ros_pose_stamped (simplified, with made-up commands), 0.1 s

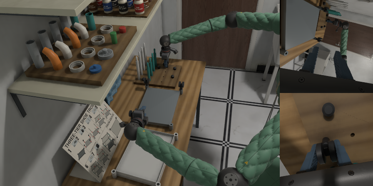R 900 -468 52, 0 0 -100, -1 100 0, 35. L 846 269 252, 5 -96 -28, 1 -28 96, 35. Base. Camera 446 1259 1298, 29 -70 -65, -95 -30 -10
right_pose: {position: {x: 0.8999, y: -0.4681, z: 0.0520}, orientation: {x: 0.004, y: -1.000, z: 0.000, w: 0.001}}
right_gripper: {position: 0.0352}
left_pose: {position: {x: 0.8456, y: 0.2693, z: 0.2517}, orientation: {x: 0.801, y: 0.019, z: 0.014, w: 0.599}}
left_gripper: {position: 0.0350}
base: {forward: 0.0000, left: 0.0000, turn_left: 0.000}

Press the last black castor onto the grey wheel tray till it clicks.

right_pose: {position: {x: 0.8998, y: -0.4688, z: 0.0522}, orientation: {x: 0.004, y: -1.000, z: 0.001, w: -0.002}}
right_gripper: {position: 0.0254}
